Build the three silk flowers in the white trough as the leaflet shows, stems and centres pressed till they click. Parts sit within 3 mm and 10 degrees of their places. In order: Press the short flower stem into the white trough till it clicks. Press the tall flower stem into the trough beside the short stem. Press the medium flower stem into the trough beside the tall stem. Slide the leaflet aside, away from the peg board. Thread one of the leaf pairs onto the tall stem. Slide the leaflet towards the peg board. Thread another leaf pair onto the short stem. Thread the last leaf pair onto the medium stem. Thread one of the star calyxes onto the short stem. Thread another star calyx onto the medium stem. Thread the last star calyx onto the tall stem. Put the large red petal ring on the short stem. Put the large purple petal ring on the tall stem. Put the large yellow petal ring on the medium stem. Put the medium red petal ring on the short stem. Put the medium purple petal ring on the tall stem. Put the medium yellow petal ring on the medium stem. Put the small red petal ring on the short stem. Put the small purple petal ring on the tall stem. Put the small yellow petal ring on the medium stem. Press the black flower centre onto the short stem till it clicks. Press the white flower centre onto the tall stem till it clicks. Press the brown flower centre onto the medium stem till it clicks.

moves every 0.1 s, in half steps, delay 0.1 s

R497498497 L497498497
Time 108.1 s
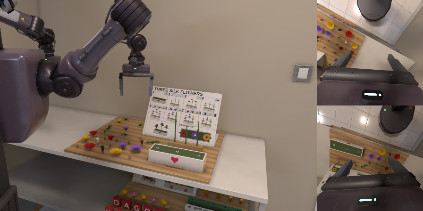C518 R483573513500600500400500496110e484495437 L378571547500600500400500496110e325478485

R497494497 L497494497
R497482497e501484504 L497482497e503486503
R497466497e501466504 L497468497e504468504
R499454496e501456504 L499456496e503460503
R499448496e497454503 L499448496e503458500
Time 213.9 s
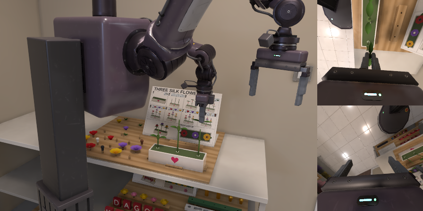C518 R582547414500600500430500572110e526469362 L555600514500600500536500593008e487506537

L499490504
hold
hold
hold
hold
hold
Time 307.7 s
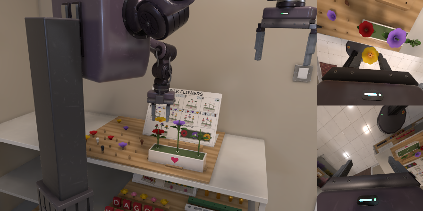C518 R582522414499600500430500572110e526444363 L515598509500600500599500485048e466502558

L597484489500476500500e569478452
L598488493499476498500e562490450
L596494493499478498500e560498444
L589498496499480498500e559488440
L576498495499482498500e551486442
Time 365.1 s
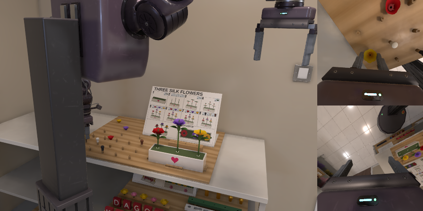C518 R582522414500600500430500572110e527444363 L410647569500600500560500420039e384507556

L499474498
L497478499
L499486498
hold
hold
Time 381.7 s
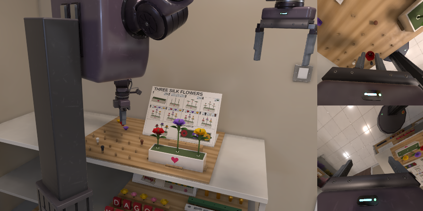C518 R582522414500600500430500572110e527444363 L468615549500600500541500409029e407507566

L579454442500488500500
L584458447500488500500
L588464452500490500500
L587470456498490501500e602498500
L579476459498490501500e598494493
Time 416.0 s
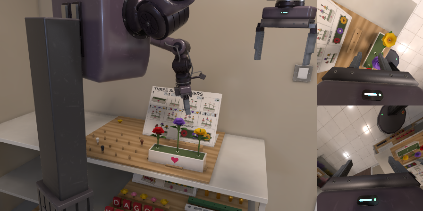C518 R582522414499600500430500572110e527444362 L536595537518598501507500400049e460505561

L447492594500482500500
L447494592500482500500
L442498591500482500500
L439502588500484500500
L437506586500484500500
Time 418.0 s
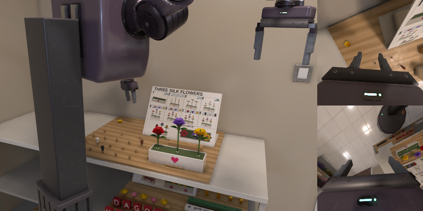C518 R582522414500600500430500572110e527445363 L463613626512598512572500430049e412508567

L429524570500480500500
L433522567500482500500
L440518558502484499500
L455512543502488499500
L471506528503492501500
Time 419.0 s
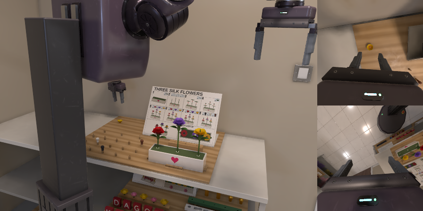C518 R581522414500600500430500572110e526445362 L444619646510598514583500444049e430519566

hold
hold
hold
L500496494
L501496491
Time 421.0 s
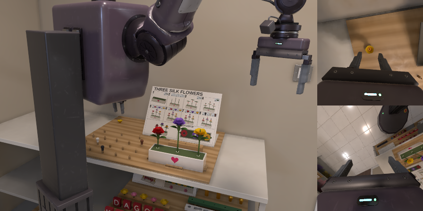C518 R581542414500600500430500572110e527463362 L445639645510598514583500444049e431538565

R501532497e504536505 L499530496e496534501
R499520498e500528508 L501518496e489522505
L499504496e494510502
R497500497
hold
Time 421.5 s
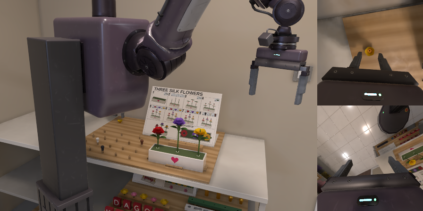C518 R582546414500600500430500572110e526469363 L445644645510598515583500444049e428542566

hold
hold
L499510496500500500494
L497520499
L500526500e540540481
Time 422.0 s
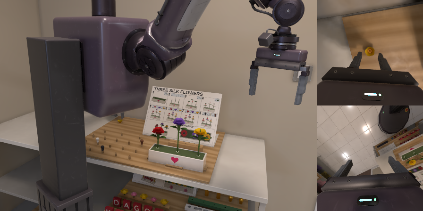C518 R582547414500600500430500572110e526469363 L445647645510598514583500444044e433546565

L503526503
L503522501
L501516497
L499506496
hold
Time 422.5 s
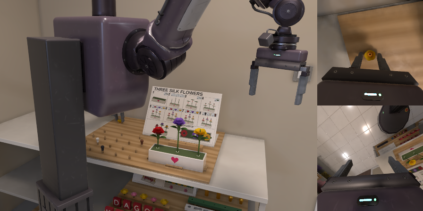C518 R582547414500600500430500572110e526469362 L446652646510598514583500444043e436553561

hold
L499498496500500500485
hold
hold
hold
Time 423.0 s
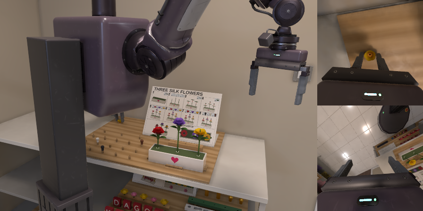C518 R582547414500600500430500572110e526469363 L446652646510599514583500444032e436553561

L498496494500500500492
hold
L499498496502500499490
hold
L499498496500500500504
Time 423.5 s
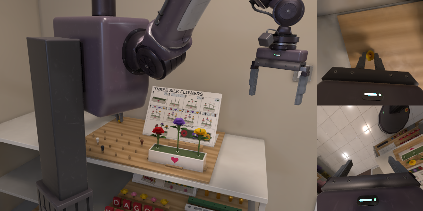C518 R582547414500600500430500572110e527469363 L446652646510598515583500444023e436553561

hold
hold
hold
L499496496
L499496496500500500497
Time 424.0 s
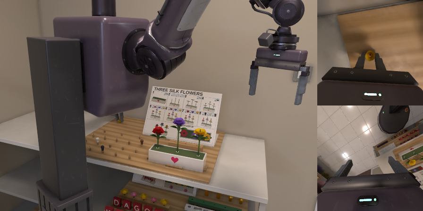C518 R582547414500600500430500572110e527469362 L446652646510598514583500444029e436553561

hold
hold
hold
hold
hold
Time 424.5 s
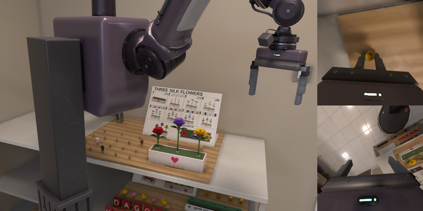C518 R582547414500600500430500572110e526469362 L446652646510598514583500444027e436553561

hold
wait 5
L498492494e497490505
Le498488507
hold
hold
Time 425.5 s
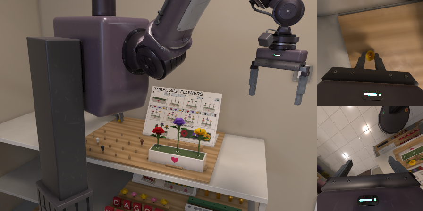C518 R582547414500600500430500572110e526469362 L446652646510598514583500444026e435552562

L499496496
hold
hold
hold
L499498496
L499500496500500500513
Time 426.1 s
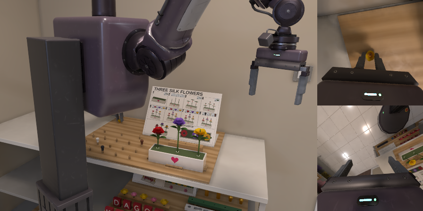C518 R582547414500600500430500572110e526469363 L446652646510598514583500444026e435552562

Le498498501
hold
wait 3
L498498494500500500497
L498498494500500500496
hold
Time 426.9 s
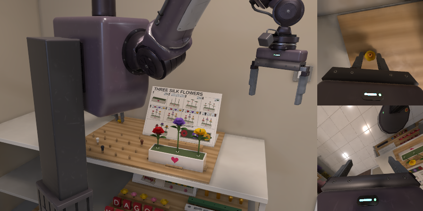C518 R582547414500600500430500572110e526469362 L445652646510599514583500444039e435552562

hold
L501496496502500499497
hold
L499496496500500500500
hold
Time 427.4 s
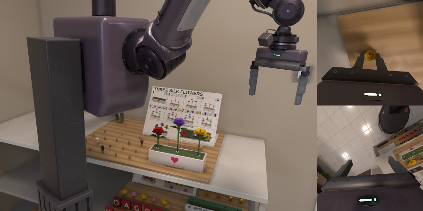C518 R582547414500600500430500572110e526469362 L446652646510598515583500444033e435551562

L498496494500500500497
L498496494500500500496
hold
hold
hold
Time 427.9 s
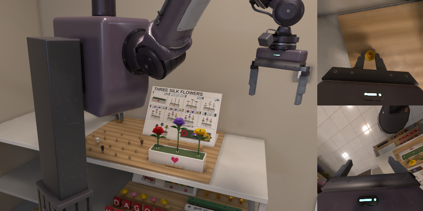C518 R582547414500600500430500572110e526469362 L445652646510598514583500444029e435551562

hold
L499494496
L499490496
L499484496
L499482496
L499480496e496484508
L498482494e495486506
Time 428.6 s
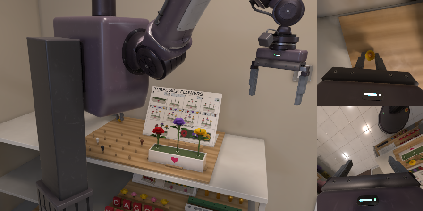C518 R582547414500600500430500572110e526469362 L446649646510598514583500444029e433547565

L498488494
hold
hold
hold
R499496498 L499492496
R499484496e505484503 L499482496e504488499
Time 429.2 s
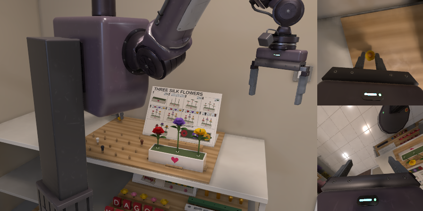C518 R582546414500600500430500572110e526469363 L446647646510598514583500444029e432544565

R499468496e505468503 L499466496e508474498
R499456496e503458503 L499452496e502460499
R499448496e502454506 L498444494e493446504
R499450498e504454505 L498446494e497450503
R497458499e506458505 L498456494e506462498
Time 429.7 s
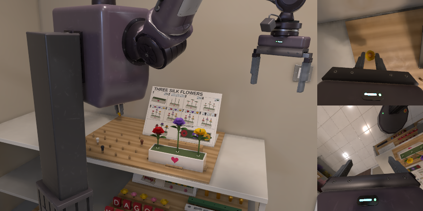C518 R582534414500600500430500572110e526458363 L445635646510598515583500444029e430532566

R499462498e505460503 L501460496e508466498
R501462497e505460503 L501460496e506466498
R499462498e505460503 L499460496e506466498
R497464497e507462502 L498462494e508468498
R499472496e508464500 L498468494e515480493
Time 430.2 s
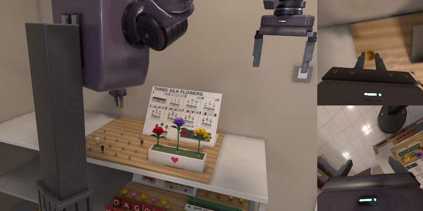C518 R582525414500600500430500572110e526447363 L446626646510598514583500444029e431522566

R499486496e509478501 L499482496e515494493
hold
L499498496
hold
hold
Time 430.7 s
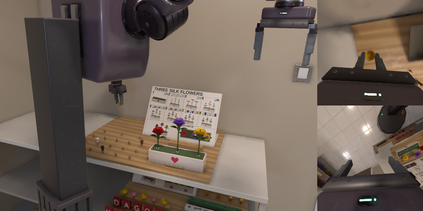C518 R582522414500600500430500572110e526444363 L446623646510598514583500444029e432520565

L500496494
L503494489
L509492481
L516490472500502500500
L527486458500504500500
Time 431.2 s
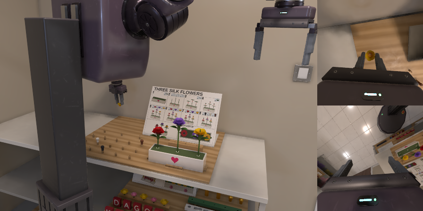C518 R582522414500600500430500572110e526444363 L447623644510598514582500443029e427515567

L538482446500506500500
L548478433500506500500
L556476422499506498500
L560474417499508498500
L562474416498508501500
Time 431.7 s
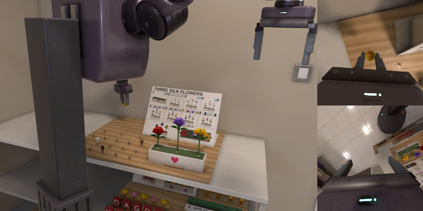C518 R582522414500600500430500572110e526444363 L460617627511598514579500439029e413505568

L564474415498508501500e496482501
L566474415499508498500e503482503
L561476414499508498500
L560476415500508500500
L562474416500508500500
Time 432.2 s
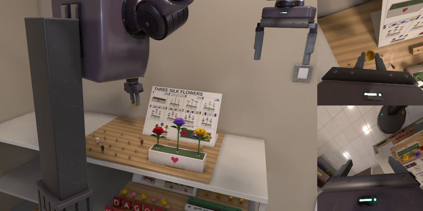C518 R582522414500600500430500572110e526444363 L478611604513598513574499433029e413501568

L564474415498508501500
L564476415498508501500
L562474416499508498500
L562474416499508498500e545492505
L562474416500508500500e557494503
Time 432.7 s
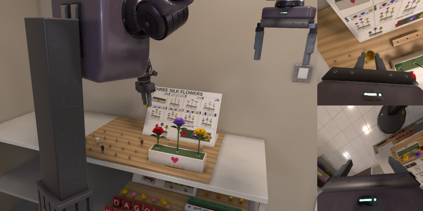C518 R582522414500600500430500572110e526444363 L496604580514598512569499427029e422500569

L562474416500508500500e563494501
L561476414500508500500
L560476417500508500500
L561474419499508498500
L560476417498508501500
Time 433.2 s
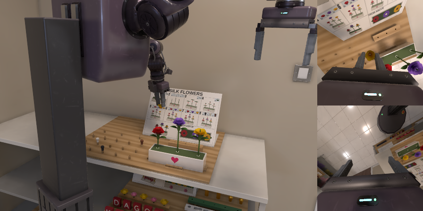C518 R582522414500600500430500572110e526444363 L514597557515598511563499422029e440499569

L562476416498508501500
L562478416499508498500
L562482416501508497500e582496468
L560490417500508500500e584496461
L560494417500508500500
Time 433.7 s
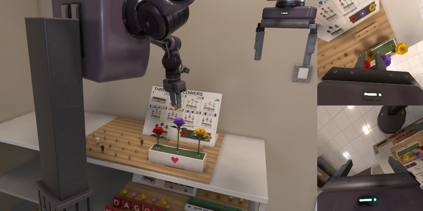C518 R582522414500600500430500572110e526444363 L532592534516598510557499418029e463498561

L557502420500506500500
L553508427499506498500
L544512438499506498500
L533516450499504498500
L523516466499504498500
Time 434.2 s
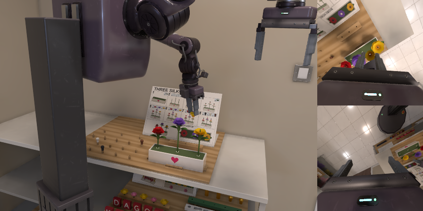C518 R582522414499600500430500572110e526444362 L547594513517598508552499414029e480502548

L514512479
L507508487
L501506496
hold
hold
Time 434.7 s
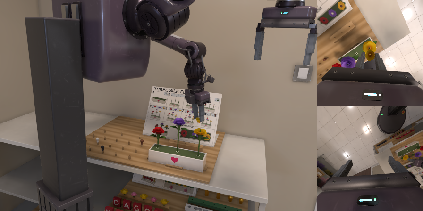C518 R582522414500600500430500572110e526444362 L551597509517598508551498414029e482504544

hold
hold
hold
L495498504
hold
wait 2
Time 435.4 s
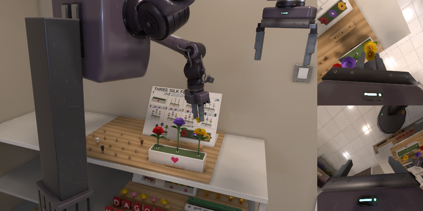C518 R582522414499600500430500572110e526444362 L551597510517598508551498414029e482504545

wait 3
L506508505
L513518509
L510528505
L503534503
L498528501
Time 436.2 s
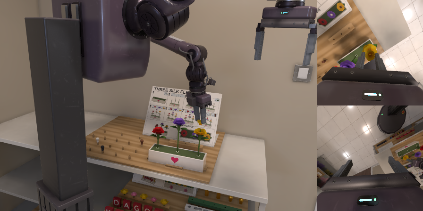C518 R582522414499600500430500572110e526444363 L553603511517598508551498414029e483507543

L496516501
L496512499
L497508499
L498504501
hold
